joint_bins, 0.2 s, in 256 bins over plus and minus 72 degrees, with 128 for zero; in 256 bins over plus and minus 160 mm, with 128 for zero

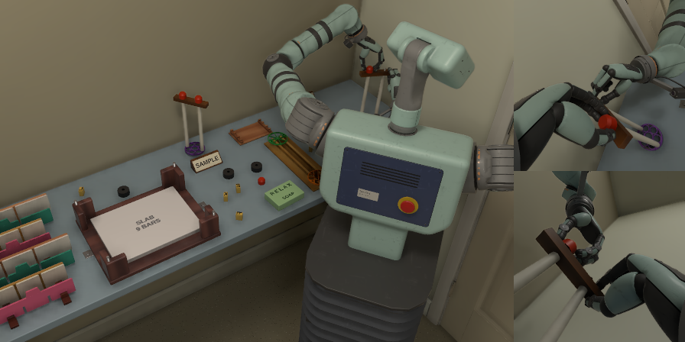R joints 53 2 -48 61 -99 -53 153, 616 124 198, 90 45 0, 0 0 100, 2, tips 12 29 104, 14 48 106, 5 38 53. L joints 74 55 -42 80 124 -91 -2, 579 186 223, 0 0 -100, -41 91 0, 21, tips 12 -23 104, 20 -56 105, 5 -57 105. Torso joints 252. Base. Camera -1104 -79 1221, 70 28 -66, 37 -93 0

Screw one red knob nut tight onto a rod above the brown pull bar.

128 128 128 129 128 128 127 0 128 128 128 128 128 128 128 128 128 128 136 122 147 99 141 179 100 129 132 128 128 125 128 128 126 128 127 128 128 128
